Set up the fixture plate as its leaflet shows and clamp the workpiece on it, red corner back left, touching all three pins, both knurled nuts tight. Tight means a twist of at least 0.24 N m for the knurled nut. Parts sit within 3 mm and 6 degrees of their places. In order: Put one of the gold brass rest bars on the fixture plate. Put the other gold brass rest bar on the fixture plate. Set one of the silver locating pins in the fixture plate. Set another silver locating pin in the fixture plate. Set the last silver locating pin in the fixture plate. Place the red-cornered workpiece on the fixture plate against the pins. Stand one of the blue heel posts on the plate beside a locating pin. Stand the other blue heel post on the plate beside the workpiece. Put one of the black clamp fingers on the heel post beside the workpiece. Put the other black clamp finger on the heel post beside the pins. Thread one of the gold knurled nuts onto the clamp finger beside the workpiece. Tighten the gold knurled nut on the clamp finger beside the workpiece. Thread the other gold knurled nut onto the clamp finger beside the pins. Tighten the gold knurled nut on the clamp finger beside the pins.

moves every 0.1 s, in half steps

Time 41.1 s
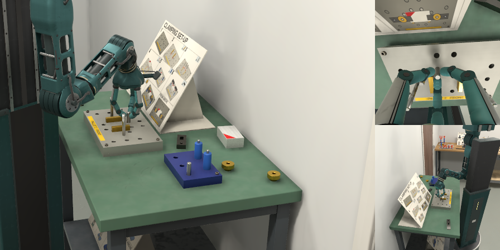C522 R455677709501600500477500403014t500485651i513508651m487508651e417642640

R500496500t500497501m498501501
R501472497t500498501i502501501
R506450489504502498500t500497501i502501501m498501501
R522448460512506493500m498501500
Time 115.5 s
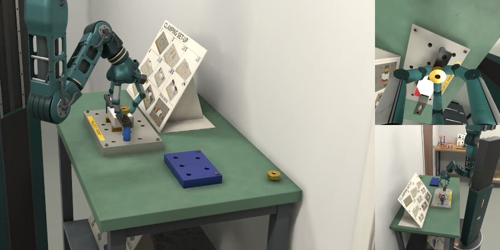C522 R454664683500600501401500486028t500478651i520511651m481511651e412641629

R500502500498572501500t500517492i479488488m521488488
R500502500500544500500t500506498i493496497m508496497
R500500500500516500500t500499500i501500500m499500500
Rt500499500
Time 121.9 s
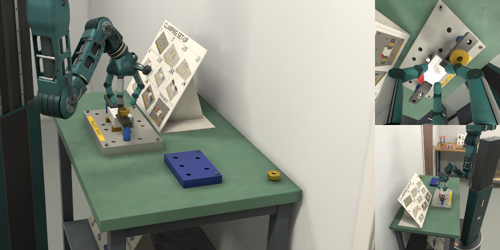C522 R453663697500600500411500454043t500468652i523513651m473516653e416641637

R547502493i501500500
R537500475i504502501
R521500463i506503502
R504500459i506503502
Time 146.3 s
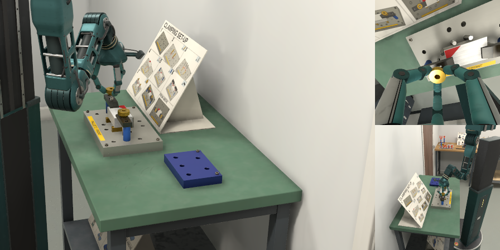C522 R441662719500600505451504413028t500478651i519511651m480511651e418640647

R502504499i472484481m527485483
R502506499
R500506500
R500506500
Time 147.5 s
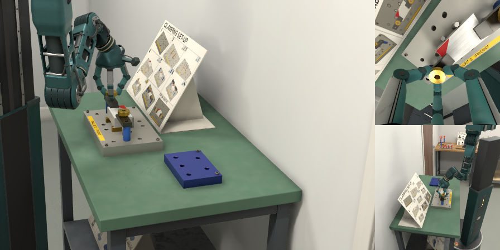C522 R441664719502600505412504452028t500478651i519511651m480511651e417640650

R500502500498596501500
R500502500498588501500t500517492i478488487m521489488
R503502501497556499500t500506498i492496497m508496497
Rt500499500i501500500m500500501
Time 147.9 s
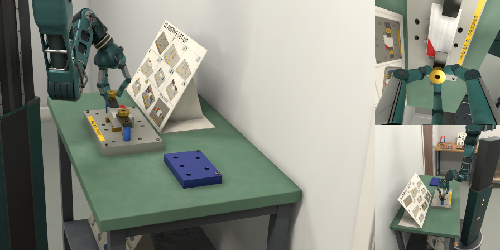C522 R441664719504600503400504501030t500477651i520512652m480512651e416638659

R502502499500502500500t500498500m499501500
R502502499t500498500i501501500m499501500
Rt500498500i501501500m499501500
Rt500495500i505503500m497502500
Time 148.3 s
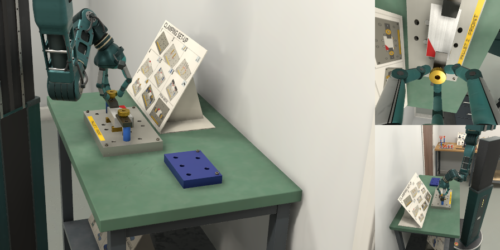C522 R441664719504600503400504501035t500474652i522513652m477513652e416638659

Ri506503500m495503500
Rt500496500
Rt500498501
R500500500498492501500i501500501
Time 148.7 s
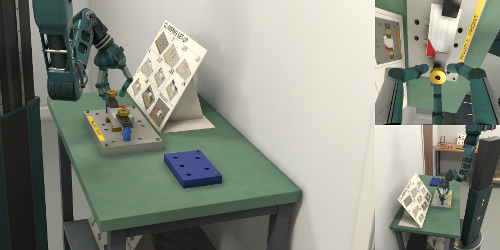C522 R441664719504600503400504500045t500470652i527516652m473516652e416638659

R500500500495454504500t500499501
R500500500494414507500
R502500499495394504500
R502498499498398501500
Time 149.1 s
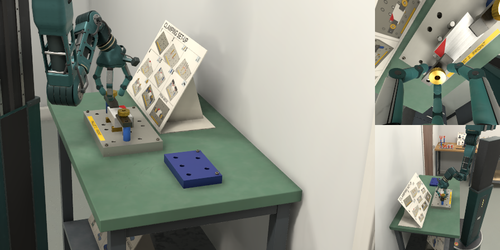C522 R441664719500600499419499441046t500469653i527516653m472516652e417639654

R510494498502436499500
R519492498
R522494510
R523498523m502499500
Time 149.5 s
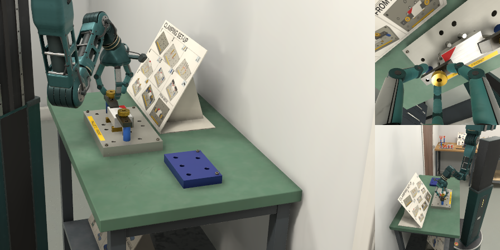C522 R444663720500600500431500427049t500469653i527516653m469518653e419640652

R530500524m504497500
R538500512500500500500m506497500
R541500495m506496499
R537502480m507496499
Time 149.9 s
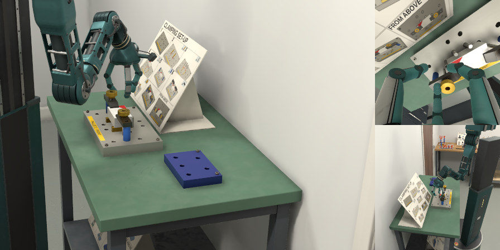C522 R452663723500600500431500427047t500469653i527516653m471517653e421639655

R525502463m507496498
R513500453m504498499
R492502451
R476502458m498501501
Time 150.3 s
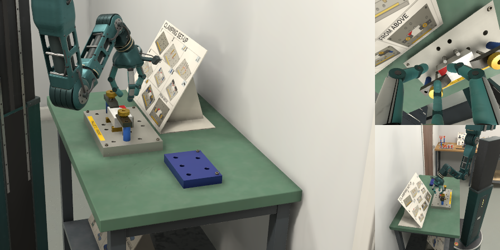C522 R454663714500600501431500427041t500469653i527516653m479512651e421640650

R463502475m496503501
R457502492m494503502
R459502511m493504502
R465502526m492505502
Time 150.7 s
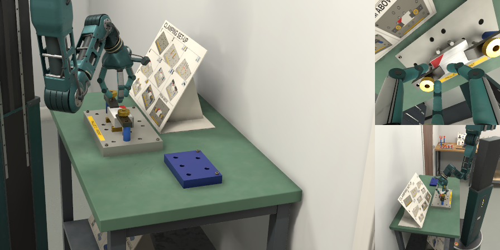C522 R446663712500600500432500427042t500469653i527516653m478513651e418641646

R478502535m492505502
R492500547m492505502
R507502547m496502501
R519500540
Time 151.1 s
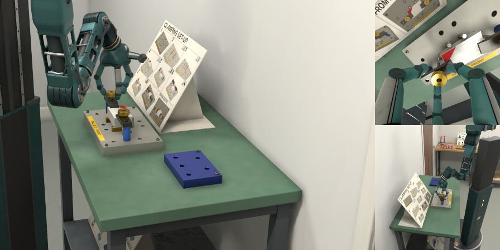C522 R444664721500600500432500427050t500469653i527516653m468518654e419640652

R530500524m502499500
R536498508m504498499
R536498493m505497499
R535500481
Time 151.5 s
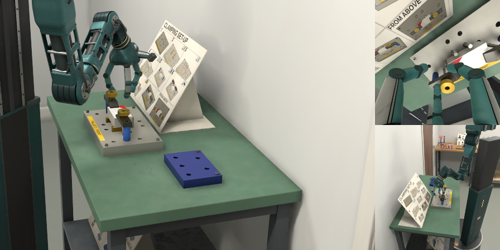C522 R452663723500600501431500427050t500469653i527516653m467519654e421639655

R526502465m508496498
R515502450m508495498
R493502444
R475502452
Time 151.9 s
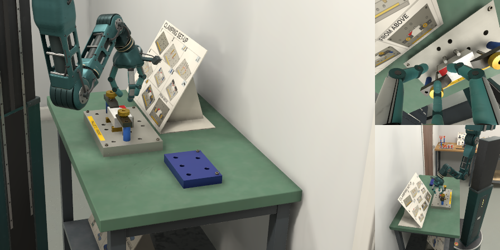C522 R454663714500600500431500428042t500469653i527516653m478513651e421640650

R461502471
R456502493m496502501
R459502516m496502501
R470502526m496502501
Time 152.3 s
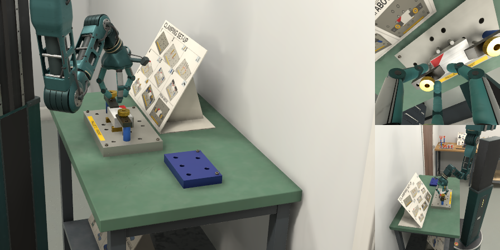C522 R445664712500600499432500427042t500469653i527516653m478513651e418641646

R483500536m494503502
R493498544m493504503
R500502535
R503502518
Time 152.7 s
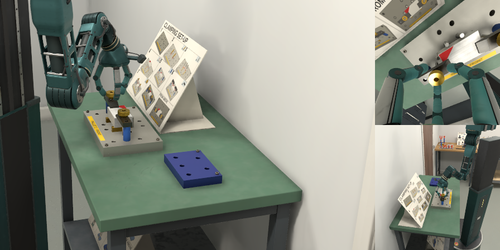C522 R443664719500600500432500427048t500469653i527516653m469518654e418640650

Rm502499499
hold
Rm503498499
Rm504498499
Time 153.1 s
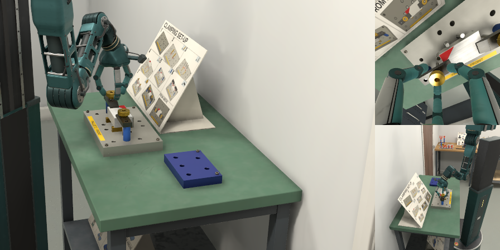C522 R443663718500600500431500427049t500469653i527516653m469518654e418640651

R506500508m505497499
R514502522m505497498
R524500527m506497498
R535500520m507496498
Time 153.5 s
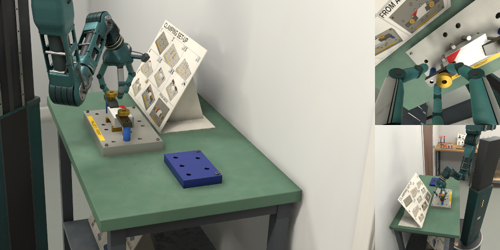C522 R447664723500600500431500427048t500469653i527516653m470518653e420639654

R541500504m508496498
R540500487
R533500471m508495498
R521500458
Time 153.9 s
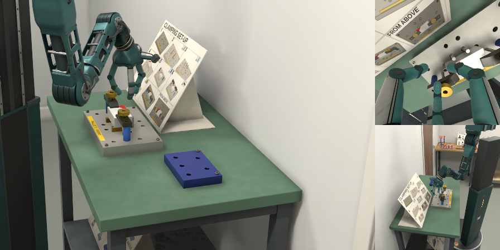C522 R454664720500600500431500428043t500469653i527516653m476514651e422639654

R504500453
R485502454m499501500
R471502467m496502501
R459502485m495503502
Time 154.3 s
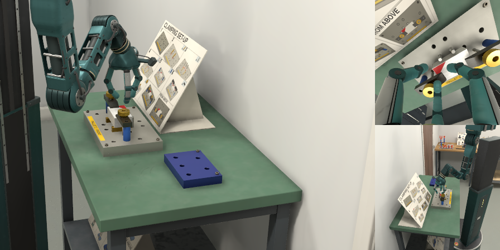C522 R451664712500600500431500427041t500469653i527516653m479512650e419640647

R458502503m495503502
R465502519m493504502
R474502531m492504502
R485498541m491505503
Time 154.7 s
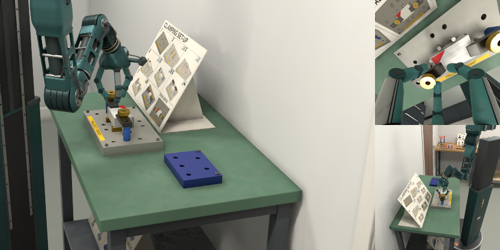C522 R444664714500600500432500427046t500469653i527516653m473515652e418641647

R500498550m493504502
R513502546
R525502533
R534500518m502499500
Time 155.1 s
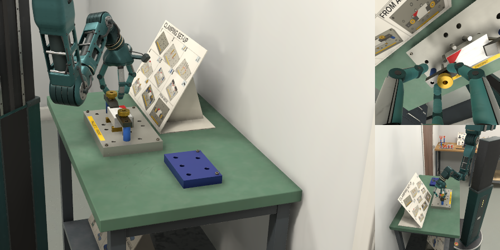C522 R447664723500600499431500427049t500469653i527516653m468518653e419639654

R538498501m504498499
R538498486m505497499
R531500471m506496499
R523502457m508496498
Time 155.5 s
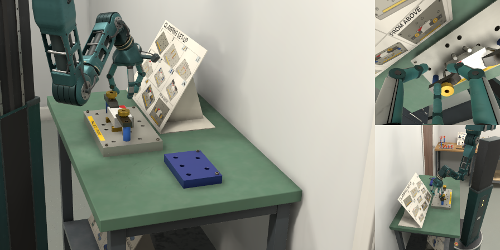C522 R454663721500600501431501428047t500469653i527516653m471517653e422639654

R504504444m507496498
R483504444
R467502458
R455502482m496502502
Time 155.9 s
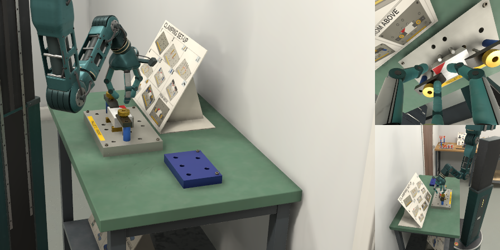C522 R451664711500600501431500428043t500469653i527516653m477513651e419640647

R457502506m496502501
R464502522
R476502530m495503501
R489498540m493504502
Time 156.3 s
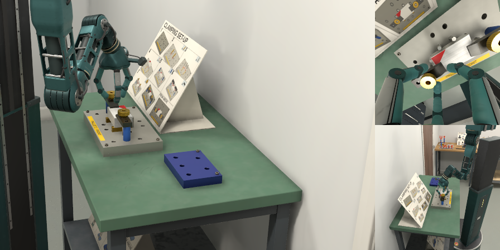C522 R444664714500600500432500427046t500469653i527516653m473516652e418641647

R501498548m495503502
R513502546
R526500535m502499500
R536500517m503498500
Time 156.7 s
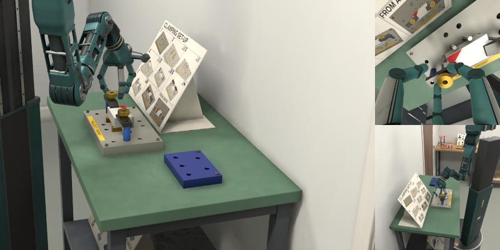C522 R447664723500600499432500427049t500469653i527516653m469518654e419639654

R538500501m504498499
R538498486
R531500471m506496498
R520502456m507496498
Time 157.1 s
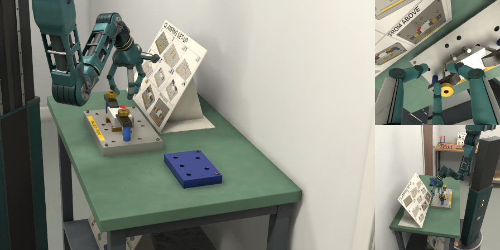C522 R454664721500600501431501428047t500469653i527516653m472516653e422639654

R504502448m506496498
R484502448
R467502460
R457502481m497502501
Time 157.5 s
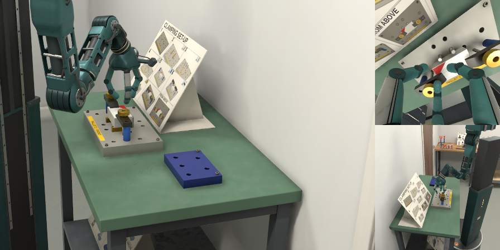C522 R451664711500600500431500427042t500469653i527516653m477513651e419641646

R459502505m496502502
R464502522m495503502
R474502531m494503502
R487498540m492504502
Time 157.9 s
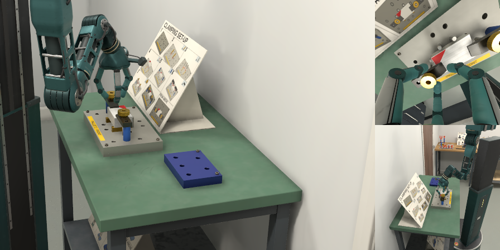C522 R444664714500600500432500427046t500469653i527516653m473516652e418641647

R498500540m495503502
Rm499501500
Rm501499500
Rm502499499
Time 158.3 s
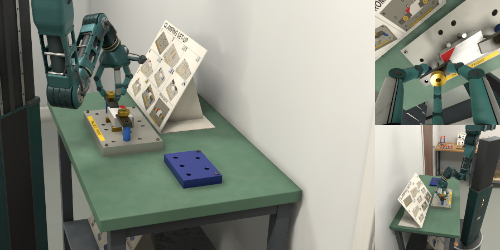C522 R444664719500600500432500427049t500469653i527516653m469518654e418640650

Rm503498499
Rm504498499
R502500504m505497499
R509500516
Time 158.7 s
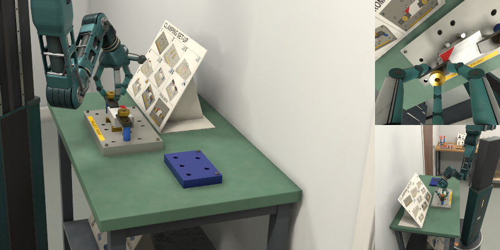C522 R443664719500600500431500427048t500469653i527516653m470518653e418640650

R519500524m505497499
R530500524m506496498
R539500514m507496498
R541500495m508495498
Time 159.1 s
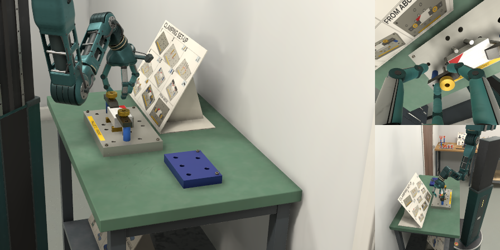C522 R450664723500600500431500427048t500469653i527516653m470517653e421639655

R539500479m508495497
R528500464m508495497
R514500452m504498499
R493500453
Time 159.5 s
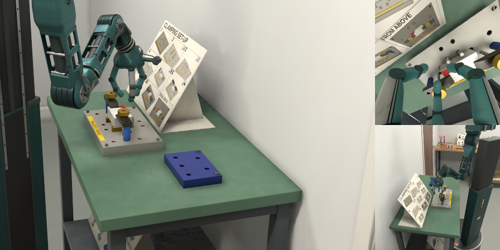C522 R455664716500600500431500427041t500469653i527516653m479512650e421640651

R476502460m497502502
R465502478m496503502
R459502496m495503502
R460502513m494503501
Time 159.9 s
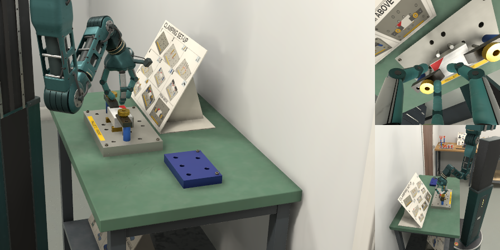C522 R447664712500600500431500427041t500469653i527516653m479512651e418641645

R467502525m492504502
R481500537m492505502
R492498547m491505503
R508500549
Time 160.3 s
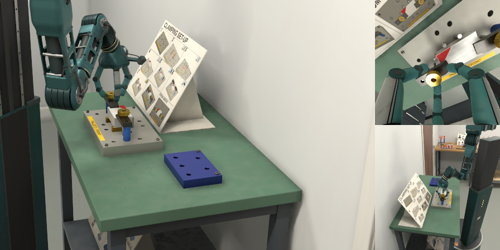C522 R443664718500600500432500427049t500469653i527516653m469518654e418640649

R520502541
R530500524m501499499
R536498508m503498499
R538498492m504498499
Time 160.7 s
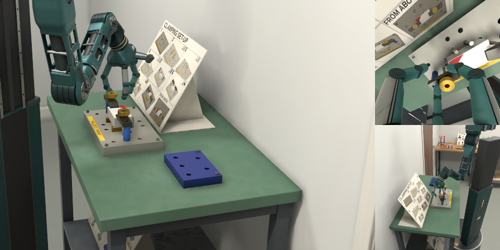C522 R450664723500600500431500427051t500469653i527516653m466520654e421639655

R535500481m506496499
R526502465m509495498
R514502451m509495498
R494502441m508496498
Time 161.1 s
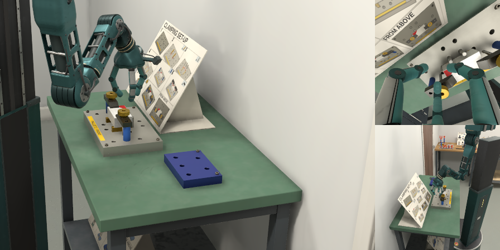C522 R455664717500600500431500428043t500469653i527516653m476514651e421639651

R476502449m502499499
R461502471
R456502495m497502501
R461502515m496502501
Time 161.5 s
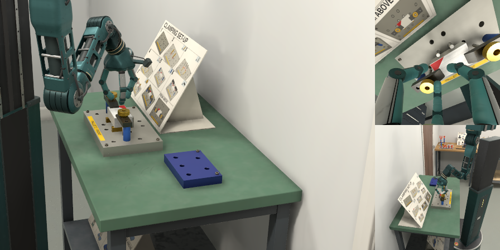C522 R447664712501600500431501427042t500469653i527516653m478513651e418641645

R470502526m495503502
R480500535m493504503
R494498546m492504503
R510502548
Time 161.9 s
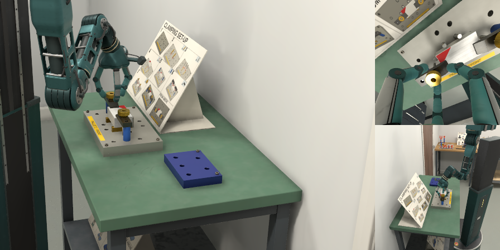C522 R443664718500600500432500427049t500469653i527516653m469518654e418640649

R520502541
R531500526m503499499
R537498510m503498499
R538498492m504498499
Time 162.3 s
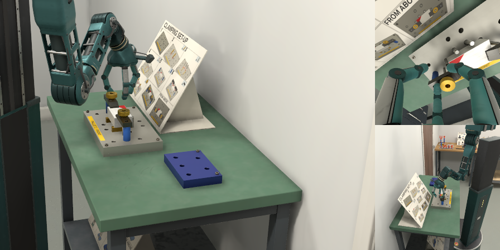C522 R450665723500600500431500427049t500469653i527516653m469518654e421639655

R534500479
R526502465m506497498
R514502452
R493502442m507496498
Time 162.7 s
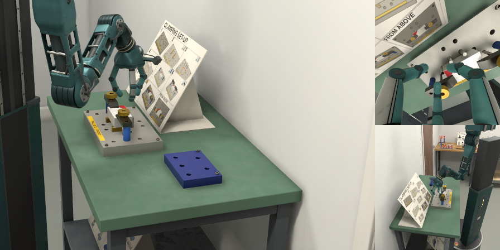C522 R455664717500600500431500428043t500469653i527516653m476514651e421639651

R474502446
R460504463m498501501
R452502484m497502502
R454502509m497502501
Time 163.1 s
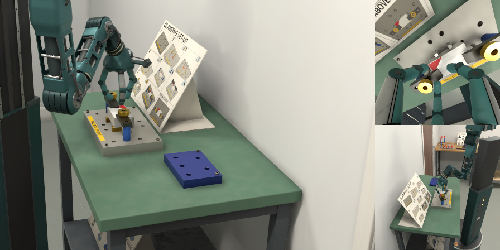C522 R446665711501600500431501427044t500469653i527516653m476514652e418641644

R462502527m497502501
R478500540
R490498541
R497498528
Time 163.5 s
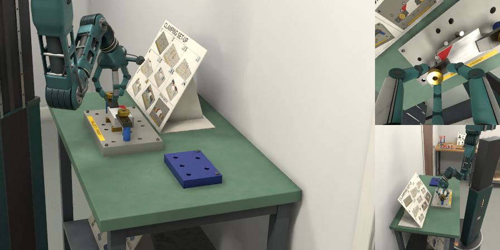C522 R442665719500600500431500427046t500469653i527516653m473516653e418640649

hold
hold
hold
hold
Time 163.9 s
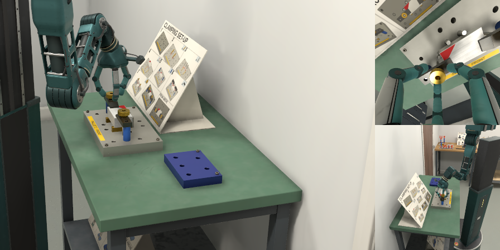C522 R442665719500600500431500427046t500469653i527516653m473516653e418640650

hold
R496502500
R492504501500496500500
R494504502500470500500
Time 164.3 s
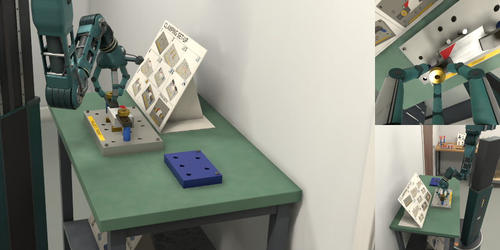C522 R441665719500600500434500425046t500469653i527516653m473516653e418640650

R498502501500446500500
R500498500500460500500
hold
hold
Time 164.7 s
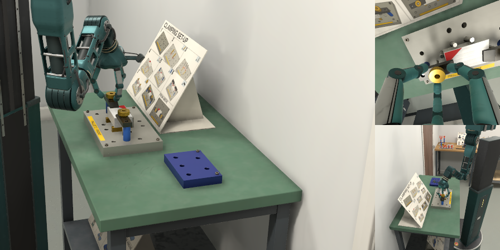C522 R441665719500600500453500412046t500469653i527516653m473516653e418640648

Rt500503500i497498500m503498500
Rt500509500i492495500m508496500
Rt500510500m508495500
Rt500507498i491495497m509495497
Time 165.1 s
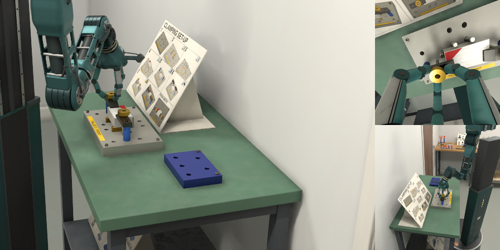C522 R441665719500600500453500412033t500476653i521512653m478513653e418640648

Rt500515493i481489490m519489490
R500500500500498500500t500523488i472484482m529484482
R500500500500504500500t500524487i471483481m529483481
R499500498500538500500t500523488
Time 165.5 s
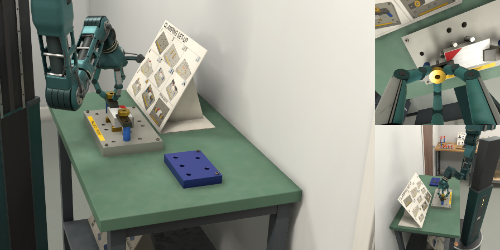C522 R441665719500600500449500414029t500478652i520511652m479512652e418640648

R499498498500572500500i472484482
R500498500500588500500
R500498500500584500500
R500498500502554499500
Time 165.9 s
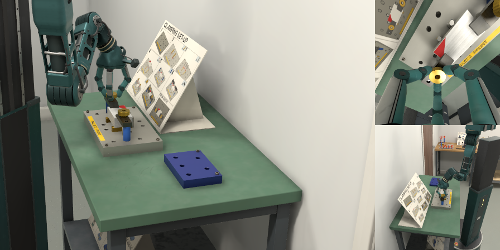C522 R441665719500600500410500456028t500478651i519511652m480512652e417639653

hold
hold
hold
hold
R500498500500504500500
